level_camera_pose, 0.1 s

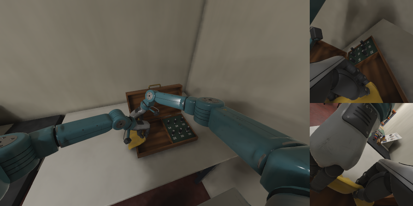R -108 527 417, 0 100 0, -98 0 -20, 0, tips 14 36 125, 24 50 126, 6 50 126. L -61 526 333, 0 100 0, -82 0 -57, 0, tips 14 -36 125, 24 -51 126, 7 -51 126. Base. Camera 1439, 0 64 77, 100 0 0
R473632354500600500402500480000t500500500i500500500m500500500 L485631333500600500418500443000t500500500i500500500m500500500 B500500500

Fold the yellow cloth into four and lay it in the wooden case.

R483639357500600500402500480000t502516495i499493498m500494497 L495639336500600500418500443000t502485495i499505498m499506497
